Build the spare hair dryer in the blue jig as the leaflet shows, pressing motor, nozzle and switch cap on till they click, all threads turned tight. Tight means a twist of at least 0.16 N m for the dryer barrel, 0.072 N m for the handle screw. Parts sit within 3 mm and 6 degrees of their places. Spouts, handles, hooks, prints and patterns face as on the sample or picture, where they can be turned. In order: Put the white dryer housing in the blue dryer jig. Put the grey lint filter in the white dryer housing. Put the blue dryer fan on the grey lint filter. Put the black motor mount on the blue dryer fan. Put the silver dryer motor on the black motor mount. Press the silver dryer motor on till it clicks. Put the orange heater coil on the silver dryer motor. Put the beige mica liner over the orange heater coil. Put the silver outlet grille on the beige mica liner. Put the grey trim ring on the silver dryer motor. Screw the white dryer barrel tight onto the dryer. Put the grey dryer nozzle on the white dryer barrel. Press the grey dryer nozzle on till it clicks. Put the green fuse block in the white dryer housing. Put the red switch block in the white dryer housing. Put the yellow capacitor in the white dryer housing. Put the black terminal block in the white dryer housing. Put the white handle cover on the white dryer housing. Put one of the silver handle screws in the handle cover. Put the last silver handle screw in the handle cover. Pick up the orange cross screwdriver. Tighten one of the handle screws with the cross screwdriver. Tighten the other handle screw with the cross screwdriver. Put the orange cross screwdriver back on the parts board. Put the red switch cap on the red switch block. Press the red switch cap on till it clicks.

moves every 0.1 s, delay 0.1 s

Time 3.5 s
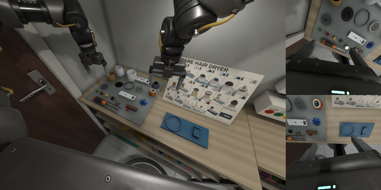C549 R522577329500600500598500480110e560476281 L431590367500600500598500480110e394508320

hold
R500497500 L500497500
R500491500e500491500 L500491500e500491500
R500483500e500482501 L500483500e500483500
R500476499e500477500 L501476499e500477500
R501472499e500476497 L501472499e501475499
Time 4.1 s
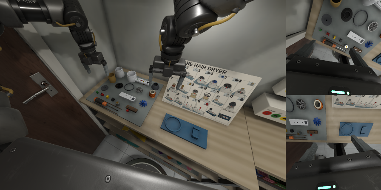C549 R522576329500600500598500480110e560477280 L431589367500600500598500480110e394509320

R501475500e500477498 L500474500e501477499
R500479500e500479500 L500479500e500479500
R500480500e500479501 L500480500e500479500
R500478500e500478500 L500478500e500478500
R500481499e500480502 L500481500e499480501
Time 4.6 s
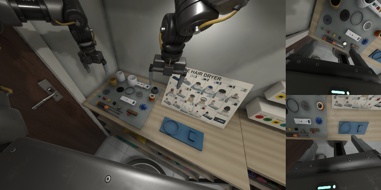C549 R522575329500600500598500480110e560477280 L431588367500600500598500480110e394508319

R500488499e500485504 L500488499e499485502
hold
hold
hold
hold
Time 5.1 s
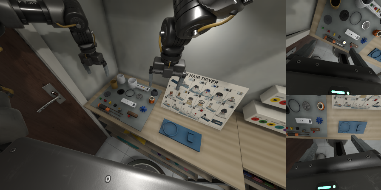C549 R522577328500600500598500480110e560476281 L431590367500600500598500480110e394508320

hold
B500500497
B500500487
B500500471
R502500500 L502500501 B500500455
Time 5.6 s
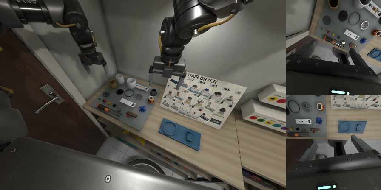C549 R522576329500600500598500480110e560476282 L431590367500600500598500480110e393508319

R504500500 L504499501 B500500442
B500500433
L503499500 B500500428
R501500499 B500500428
B500500431
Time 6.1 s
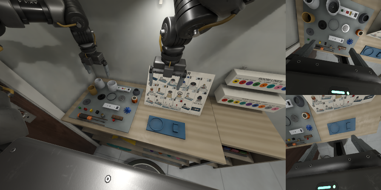C549 R522577328500600500598500480110e558476282 L431590368500600500598500480110e391508317

B500500437
B500500448
L499499499 B500500462
R498499500 B500500477
R497499500 L497500499
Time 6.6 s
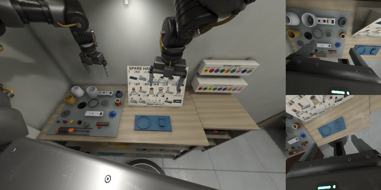C549 R522577328500600500598500480110e559476281 L431590368500600500598500480110e393508319

L496501499
hold
hold
R501500500 L502499500
hold
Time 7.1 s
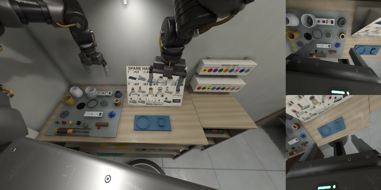C549 R522577329500600500598500480110e560476281 L431590367500600500598500480110e394508320

hold
hold
R506500499500504500500 L496494501500503500500
R514500498500508500500 L492488503500506500500
R523500497500513500500 L486487506500512500500
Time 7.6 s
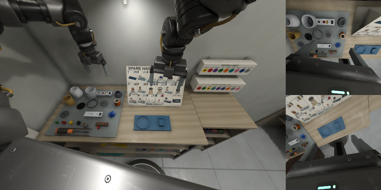C549 R524577328500600500597500477110e561476281 L430588368500600500597500478110e394507320

R529500496500516500500e527500499 L480491508500517500482
R533499496500518500500e537503501 L474498510500519500500
R535499496500518500500e539505500 L472505511500520500500
R538500495500518500500e541507499 L471512512500520500500
R540501495500518500500e541507497 L470517512500520501500
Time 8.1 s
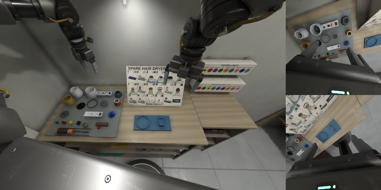C549 R540576327500600500586500449110e576477281 L418587373501600500586499448092e391506318

R542500495500517500500e541509496 L471524512501519501500
R543500494500516499500e540510494 L471530512501519500500e490521506
R543500494500514499500e541512492 L473537511500519500500e489530507
R543500495500513500500e539512490 L476541509500520500500e490533508
R543500495500512500500e538514489 L481544507501520500500e490534507
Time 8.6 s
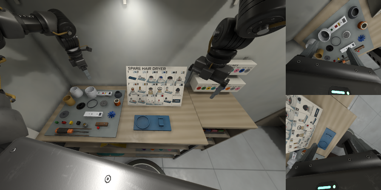C549 R562577324500600501568501427110e598482278 L403602378500600499563499422092e387515320

R544500494499510500500e535513488 L485543506501520500500e492534507
R544500494500508499500e534515488 L487541505501519500500e495532507
R544499494500507499500e532514486 L489538504500519500500e497528506
R543500494500505500500e526510484 L490533504501519500500e499524505
R542500495500503500500 L490528504501520500500e498522503
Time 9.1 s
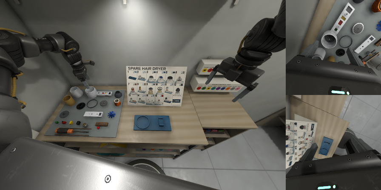C549 R585577322500600500555500417110e617489272 L395624381500600499531499405092e384532324

R533500496500502499500 L490523504501520500500e500518503
R522499497 L490521503500519500500e501517503
R510499499 L492518503500515500500e501518503
R503500500 L494516503500510500500e500513502
R500500500 L497510501
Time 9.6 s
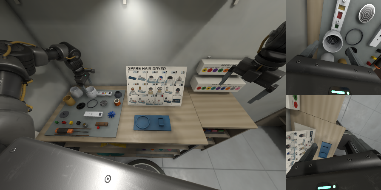C549 R597577321500600500553500415110e624491266 L390635383501600500500500400092e384543326

hold
hold
hold
hold
hold
L500505500
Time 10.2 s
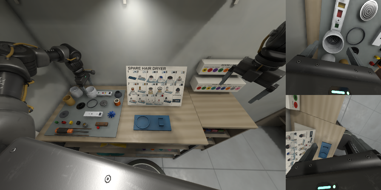C549 R597576321500600500553500415110e624491266 L390637383500600500498500400092e385544326

L501511500500501500500
L501518499
L500523500
L499521500
L499515500
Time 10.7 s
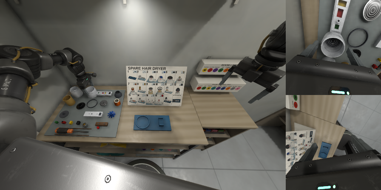C549 R597576321500600500553500415110e624491266 L390644383500600500497500400092e386548327

L500508500
L500504499
hold
L500500500
L500500501500500500480
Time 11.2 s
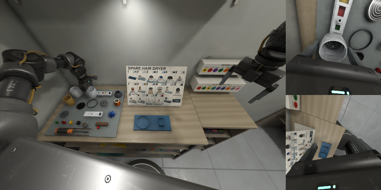C549 R597576321500600500553500415110e624491266 L390648383500600500497500400092e387551328

hold
hold
hold
hold
hold
L501492499500500500492
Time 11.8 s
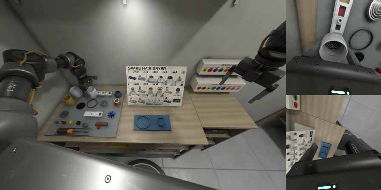C549 R597576321500600500553500415110e624491265 L390648383500600500497500400079e387551328

L504483497
L515474491
L527472483
L538474476
L543480472500500500500
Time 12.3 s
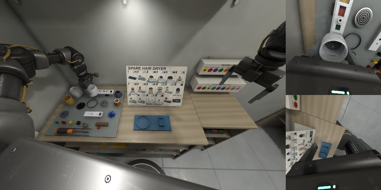C549 R597576321500600500553500415110e624491265 L398638378500600500497500400079e383545325

L548485470e499488498
L549489470
L550492470
L550493470
L550494470
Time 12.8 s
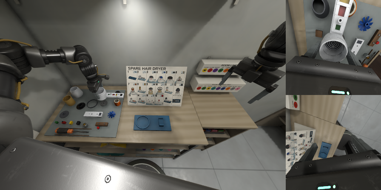C549 R597577321500600500553500415110e624491266 L423632364500600501497501400079e382540324

L550496470e522496513
L549497470e525494514
L549496471e531489515
L550496472e537488516
L550496472e541491516
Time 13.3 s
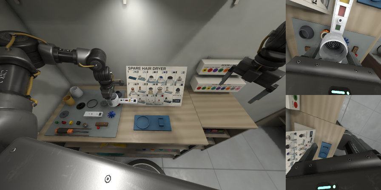C549 R597576321500600500553500415110e624491266 L449630349500600501497501400079e394537331

L549498471e543497515
L549499471e546498513
L550501471
L550502472
L549505472
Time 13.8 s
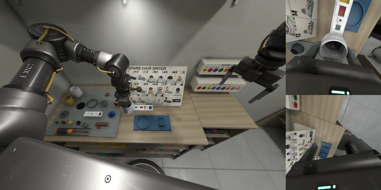C549 R597576321500600500553500415110e624491265 L475629334500600500497500400079e418534339

L548509473
L543516475
L535521480e542516500
L521522487
L509518494500499499500
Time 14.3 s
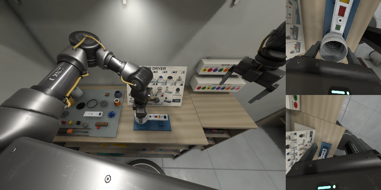C549 R597576321500600500553500415110e624491265 L497637322499600500497500400079e444541341

L502510499
hold
L500500500
hold
hold
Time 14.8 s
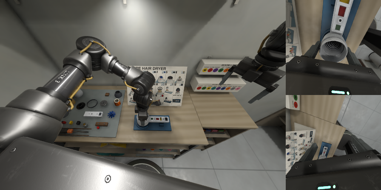C549 R597576321500600500553500415110e624491265 L499641321500600500498500400079e448545341

hold
hold
L499500500
L499501501
L498503501
L498505501
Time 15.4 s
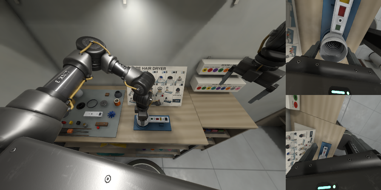C549 R597576321500600500553500415110e624491265 L498641322500600500498500400079e448545341

L499506500
L500505499
L500505499
L500505500
L500506500
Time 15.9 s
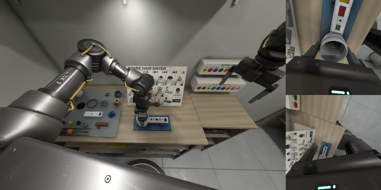C549 R597576321500600500553500415110e624491265 L498644322500600500498500400079e447548341

L500506500
L500505500
L500505500
L500504499
L500502499
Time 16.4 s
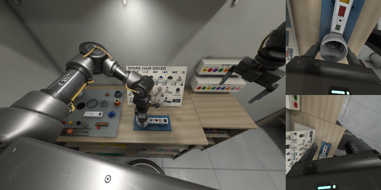C549 R597576321500600500553500415110e624491265 L498647322500600500498500400079e448550341

L500501500
hold
hold
L500500500
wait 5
L500500500500500500510
L500500500500500500507
hold
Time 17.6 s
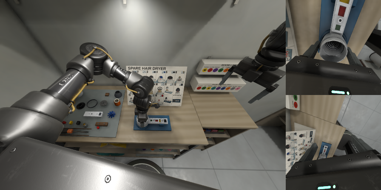C549 R597576321500600500553500415110e624491265 L498648322500600500498500400089e448551341

hold
L500496500
L500489500
L500480500
L500472499
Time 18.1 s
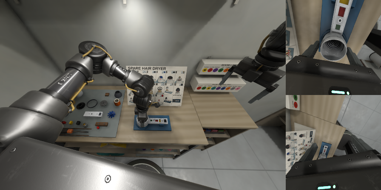C549 R597576321500600500553500415110e624491265 L498645322500600500498500400086e448549341

L495468501
L486469502500499500500
L474474504500498500500
L459480507500497500500
L449487510500496500460e445487497
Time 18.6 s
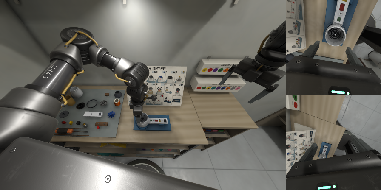C549 R597576321500600500553500415110e624491266 L490630323500600501500501400086e440538341

L445493510499496500460e442491493
L445497510499495500460
L445500510500495501500
L445501510500495501460
L446504509500495501469
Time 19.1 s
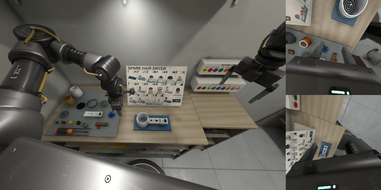C549 R597576321500600500553500415110e624491265 L462627328500600500508500400051e409534336

L445505509500495500500e446505475
L445506509500495500500
L445506509500495500500
L445506509500495501500
L445506509501495501500
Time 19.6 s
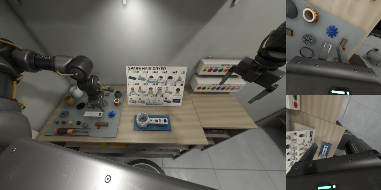C549 R597576321500600500553500415110e625491266 L433630332501600499517499401027e380538322

L445507509501494500500
L445508508500494500500e466508464
L445508507500494501500e472506467
L446508507500493501500
L446508506500492500500
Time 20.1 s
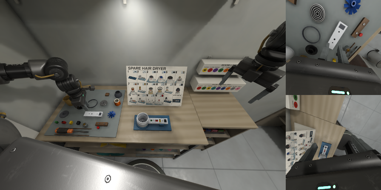C549 R597576321500600500553500415110e625491265 L404634336500600500527500404027e361543303

L444509504500491500500
L444510502501490501500
L445511500501489501500
L446512498500488501500
L447514496500489501500
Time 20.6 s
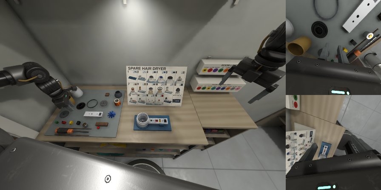C549 R597576321500600500553500415110e625491266 L375639337501600500544500410027e351549287

L451517496500491501500
L460518496501493500500
L475518497501496500500
L489513499
L497507500500499501500
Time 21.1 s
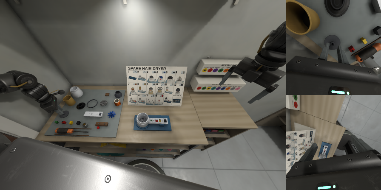C549 R597576321500600500553500415110e625491266 L355648334501600500555500417027e348552280

hold
hold
hold
L499503500500497500500
L499506500500493500500
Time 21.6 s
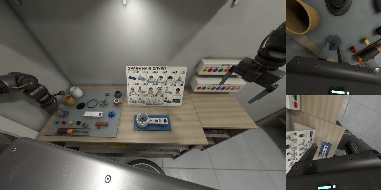C549 R597576321500600500553500415110e624491266 L355649335500600500556500417027e348552281

L500510500500493500500
L500511500500496500500
L500509500
L500505500
L500503500
